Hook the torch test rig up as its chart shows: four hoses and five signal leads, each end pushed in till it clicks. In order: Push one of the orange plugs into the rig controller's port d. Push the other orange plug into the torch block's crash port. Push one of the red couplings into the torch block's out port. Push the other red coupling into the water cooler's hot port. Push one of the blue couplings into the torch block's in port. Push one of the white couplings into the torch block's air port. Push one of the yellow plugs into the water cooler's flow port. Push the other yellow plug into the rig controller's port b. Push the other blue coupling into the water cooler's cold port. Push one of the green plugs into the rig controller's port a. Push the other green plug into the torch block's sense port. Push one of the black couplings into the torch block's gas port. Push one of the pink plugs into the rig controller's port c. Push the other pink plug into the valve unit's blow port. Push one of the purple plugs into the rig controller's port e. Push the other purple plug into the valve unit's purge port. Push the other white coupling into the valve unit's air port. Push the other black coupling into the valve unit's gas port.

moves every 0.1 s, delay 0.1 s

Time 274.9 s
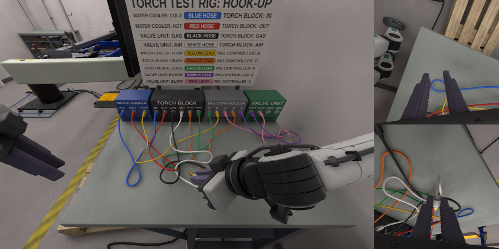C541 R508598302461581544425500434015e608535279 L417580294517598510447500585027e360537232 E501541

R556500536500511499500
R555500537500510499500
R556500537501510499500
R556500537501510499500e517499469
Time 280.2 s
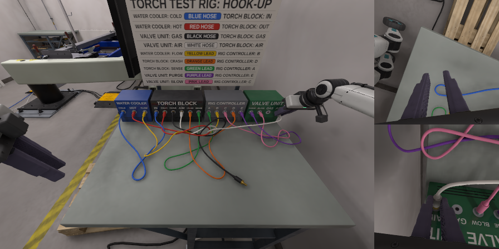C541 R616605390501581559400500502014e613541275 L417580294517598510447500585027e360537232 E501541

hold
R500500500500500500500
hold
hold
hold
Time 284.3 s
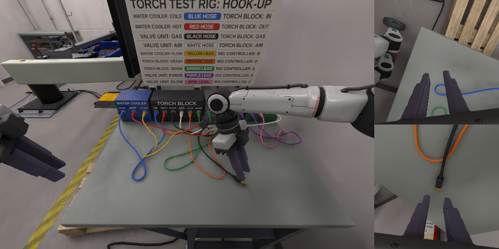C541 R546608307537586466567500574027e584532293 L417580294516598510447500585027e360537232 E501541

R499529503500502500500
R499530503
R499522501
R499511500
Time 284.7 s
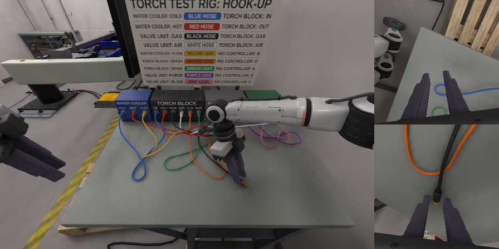C541 R546618308537586464569500572027e582538294 L417580294516598510447500585027e360537232 E501541

R500503500
hold
R501500500500500500473
R500500500
hold
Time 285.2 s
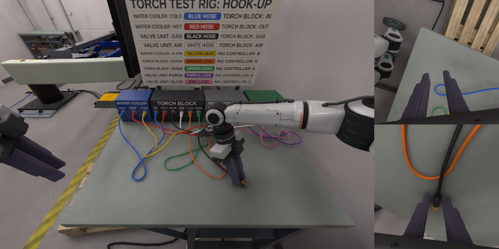C541 R546620308537586465569500573027e582539294 L417580294516598510447500585027e360537232 E501541

hold
hold
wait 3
R500482500500501500500e502488499
R502466502500504500500e505480498
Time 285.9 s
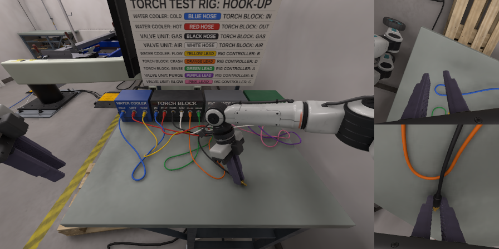C541 R546620308537586465569500572014e582539294 L417580294517598510447500585027e360537232 E501541

R508464510500517500500e510484496
R514472518499532500500e512491495
R518479524500540500500
R519486524500541500500
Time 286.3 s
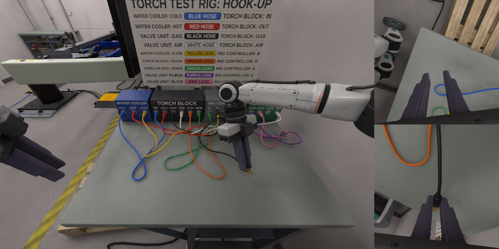C541 R551604315519586453592501539014e588532292 L417580294516598510447500585027e360537232 E501541

R519489524500541500500
R519490524500541499500
R519489525500542499500e513498494
R519489525500542500500e516498491
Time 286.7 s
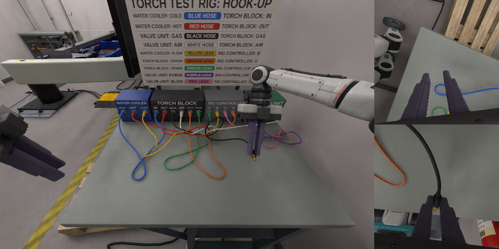C541 R559600326488586450597500477014e593534289 L417580294517598510447500585027e360537232 E501541

R520490525501541500500e519497489
R520492524501541500500
R520492525500542499500
R521493525500542500500
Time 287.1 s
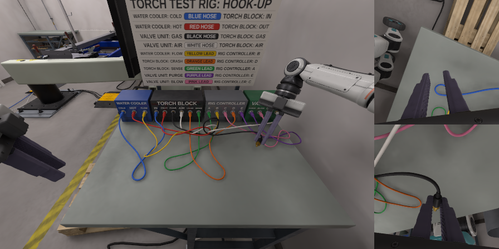C541 R567596335463586464571500429014e600533286 L417580294517598510447500585027e360537232 E501541

R522494525500542500500
R524495525500542500500e526495478
R524497526500542500500
R524498526500542499500
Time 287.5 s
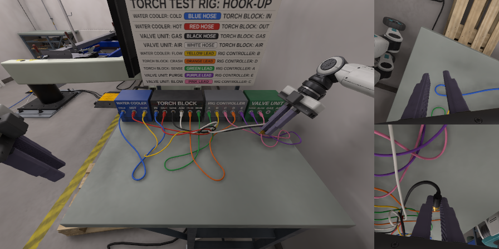C541 R578593347448586496507500400014e613532275 L417580294517598510447500585027e360537232 E501541

R525499526500542499500
R525499527501543500500
R525500527501543500500e515493481
R526501527500542500500
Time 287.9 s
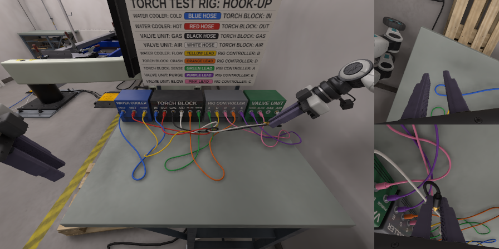C541 R588593359456586528446500416015e621531265 L417580294517598510447500585027e360537232 E501541

R527501526500542500500
R526502526500542499500
R525502527500541499500e494488507
R522505528500539500500e487487516
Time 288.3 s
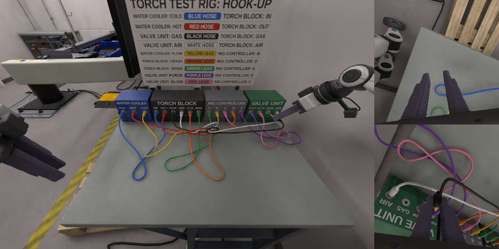C541 R598594369477586546410500457015e622529263 L417580294516598510447500585027e360537232 E501541

R516513528500531500500
R509522527500521499500
R504525523500513499500
R501521518501508500500
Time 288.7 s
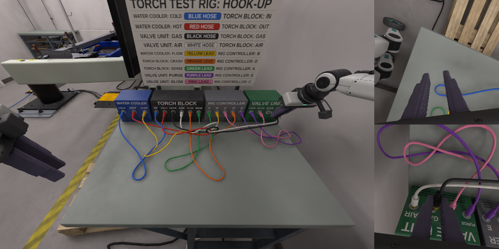C541 R604602382499586551400500498015e613528274 L417580294516598510447500585027e360537232 E501541

R500512510
hold
hold
hold
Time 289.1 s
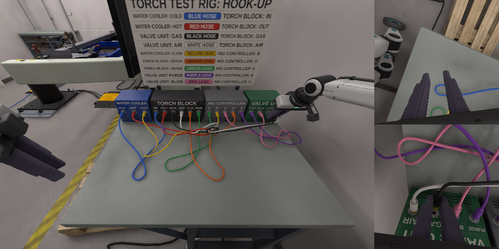C541 R604605385500585552400500501015e611530277 L417580294516598510447500585027e360537232 E501541

hold
hold
hold
hold
R501500501
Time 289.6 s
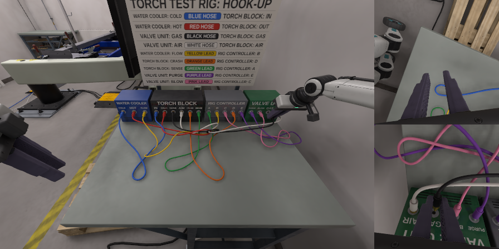C541 R604605385500585552400500501015e611530277 L417580294517598510447500585027e360537232 E501541

R502499503
R502498505
R502499506
R501500506
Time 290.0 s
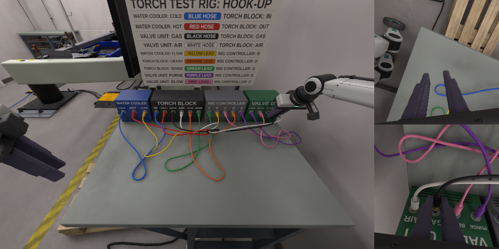C541 R605605386500586552400500501015e609531278 L417580294517598510447500585027e360537232 E501541

R500500505
R500500505
R501500507
R501500508
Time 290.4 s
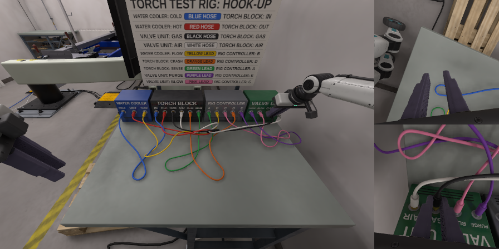C541 R605605388500586551400499501014e608532280 L417580294517598510447500585027e360537233 E501541

R501500509501501499500
R501500508
R502500510
R502500512
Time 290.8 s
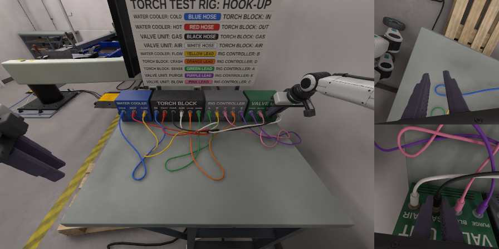C541 R605605390501586550400500502014e605533283 L417580294517598510447500585027e360537233 E501541

R502501513
R502501514
R502501514
R502501516503500500500
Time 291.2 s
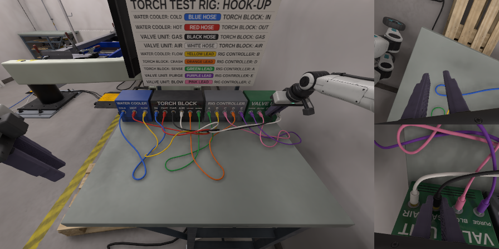C541 R605605391500587549400500501014e603534285 L417580295517598510447500585027e361537233 E501541

R501503502500500500500
hold
hold
hold
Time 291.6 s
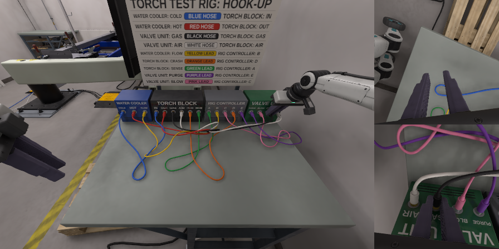C541 R605605391500587549400500501014e604534284 L417580294517598510447500585027e360537233 E501541

hold
hold
R500503501
R500503499
hold
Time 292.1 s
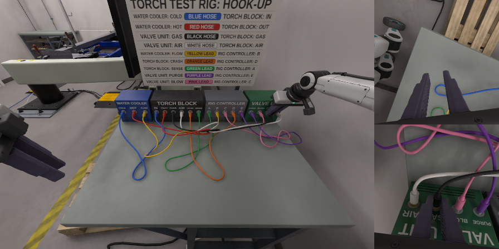C541 R605605390500587550400500502014e604534283 L417580294517598510447500585027e360537232 E501541

hold
hold
R500503499499500500513
hold
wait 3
